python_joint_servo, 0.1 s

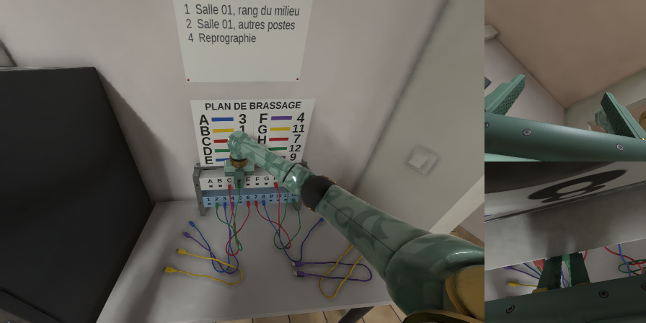R joints 68 24 -49 64 92 -123 89, 607 -248 1023, 11 -4 -99, -36 -93 0, 13. L joints -20 14 24 133 -143 -80 -82, 220 349 1301, 0 -14 99, -90 -44 -6, 110. Torso joints 408. Base. Head -25 32. Camera 125 -38 1467, 77 -36 -53, -42 -91 0
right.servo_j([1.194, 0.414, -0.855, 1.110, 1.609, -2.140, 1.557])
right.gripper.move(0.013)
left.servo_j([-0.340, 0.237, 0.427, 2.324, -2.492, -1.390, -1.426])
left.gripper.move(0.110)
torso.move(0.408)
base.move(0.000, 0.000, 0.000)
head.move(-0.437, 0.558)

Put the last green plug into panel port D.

right.servo_j([1.194, 0.418, -0.857, 1.121, 1.618, -2.148, 1.568])
right.gripper.move(0.024)
left.servo_j([-0.342, 0.237, 0.428, 2.324, -2.491, -1.391, -1.425])
